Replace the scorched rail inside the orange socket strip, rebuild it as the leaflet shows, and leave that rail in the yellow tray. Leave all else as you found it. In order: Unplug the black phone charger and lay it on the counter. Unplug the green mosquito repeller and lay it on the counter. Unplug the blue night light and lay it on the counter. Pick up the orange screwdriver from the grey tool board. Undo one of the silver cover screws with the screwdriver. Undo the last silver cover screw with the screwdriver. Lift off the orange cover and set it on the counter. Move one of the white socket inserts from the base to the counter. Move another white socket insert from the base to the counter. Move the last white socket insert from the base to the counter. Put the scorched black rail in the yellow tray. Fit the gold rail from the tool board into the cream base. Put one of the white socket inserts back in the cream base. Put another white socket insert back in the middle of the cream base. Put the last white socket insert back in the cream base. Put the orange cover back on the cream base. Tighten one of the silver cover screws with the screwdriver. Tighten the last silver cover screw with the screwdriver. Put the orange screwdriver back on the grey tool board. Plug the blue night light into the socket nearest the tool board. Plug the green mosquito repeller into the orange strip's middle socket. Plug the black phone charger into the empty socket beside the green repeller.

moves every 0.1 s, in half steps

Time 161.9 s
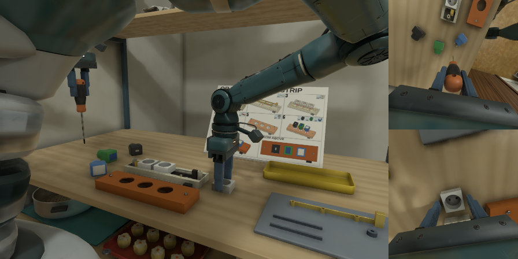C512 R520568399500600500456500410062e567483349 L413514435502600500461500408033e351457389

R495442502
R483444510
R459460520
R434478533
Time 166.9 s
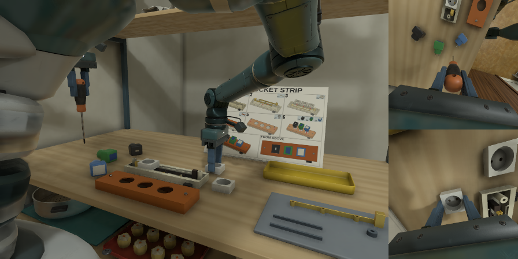C512 R517570429500600500456500410045e546488365 L413514435502600500461500408033e351457389

hold
hold
R500502500500500500517
hold
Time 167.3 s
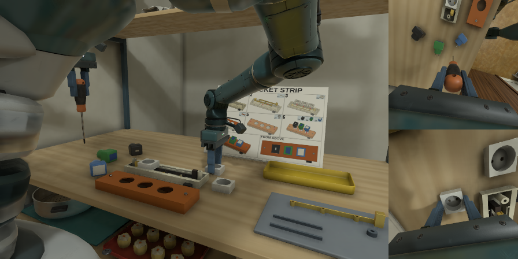C512 R517571429500600500456500410051e546488365 L413514435502600500461500408033e351457389

hold
hold
R500498500
hold
R500488500
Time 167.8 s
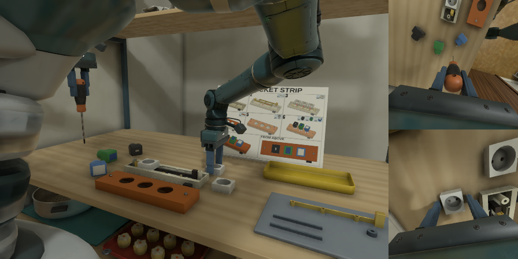C512 R517571428500600500456500410062e546488365 L413514435502600500461500408033e351457389

R500468500
R498448499
R494440500e514464502
R472444499
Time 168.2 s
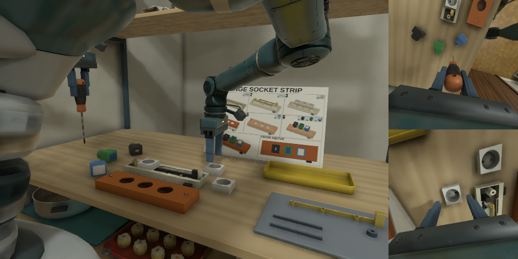C512 R516560429500600500456500410062e548483365 L413514435502600500461500408033e351457389

R441464497
R415482497
R399494497
R393502497e436502530
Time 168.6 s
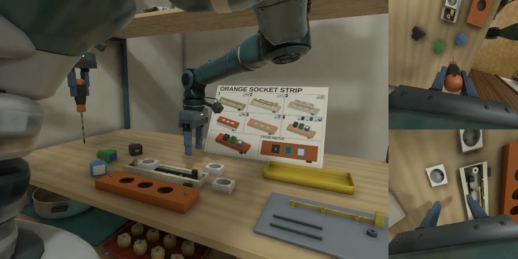C512 R497556428500600500456500410062e542482369 L413514435502600500461500408033e351457389

R391506496
R395504498
R392504494
R402504496
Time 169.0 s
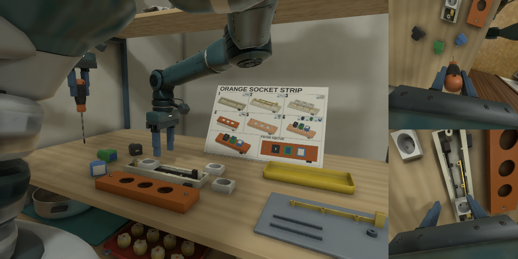C512 R474557427500600500456500410062e526483374 L413514435502600500461500408033e351457389

R419504497
R447502498
R477500499
R496500500
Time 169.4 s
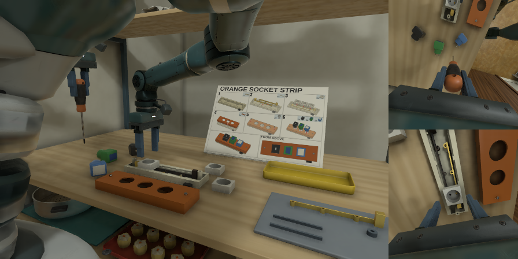C512 R465558427500600500456500410062e516485375 L413514435502600500461500408033e351457389

hold
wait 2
R502510501
R502522501e494504500
R500530500
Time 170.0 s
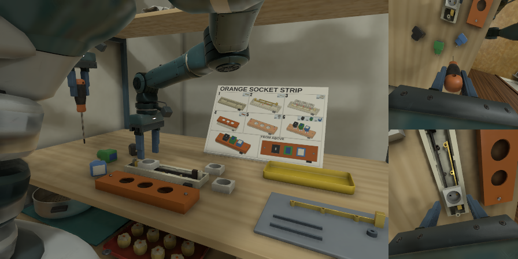C512 R465560427500600500456500410062e515485375 L413514435502600500461500408033e351457389

R498530499
R498530499
R500526500
R500514500
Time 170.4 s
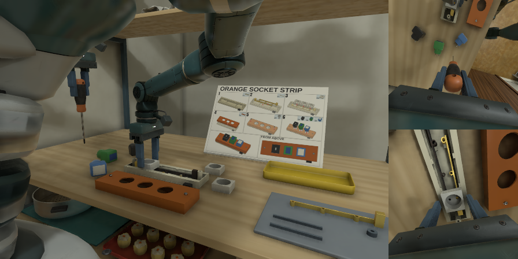C512 R465566427500600500456500410062e513488374 L413514435502600500461500408033e351457389

R500506500
hold
R500500500500500500460
R500498500500500500460
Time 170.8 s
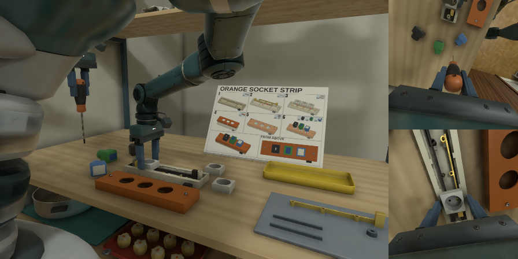C512 R465567427500600500456500410062e513489374 L413514435502600500461500408033e351457389

R500498500500500500460
R500500500500500500460
R500500500500500500460
R500500500500500500490
R500498500500500500490
